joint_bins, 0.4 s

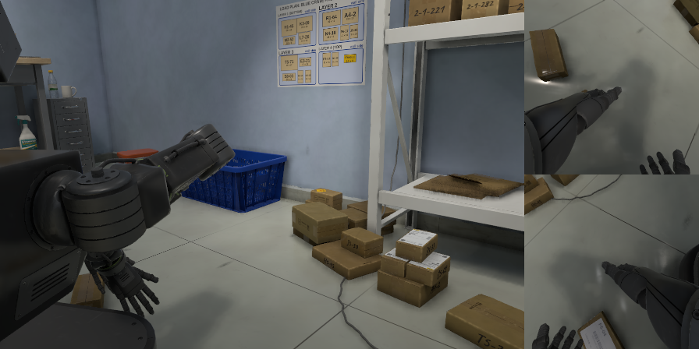R joints 99 8 -128 129 -130 75 71, 382 -9 204, 63 49 -60, -7 -73 -68, 31, tips 58 74 73, 28 113 88, 5 121 93, -18 114 89, -39 96 78. L joints 84 44 -112 123 -123 46 -36, 410 34 204, -18 -78 -60, -63 -38 68, 31, tips 58 -74 73, 27 -113 88, 5 -121 93, -18 -114 89, -39 -96 77. Torso joints 51. Base. Camera -371 -557 673, 94 26 -22, 26 -97 -3

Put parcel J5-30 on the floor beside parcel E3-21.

128 128 128 128 128 128 128 99 128 128 128 128 128 128 128 128 128 128 128 128 128 128 128 128 128 128 128 128 128 128 96 128 128 128 128 128 128 128 128 128 128 128 128 128 128 128 128 185 74 119
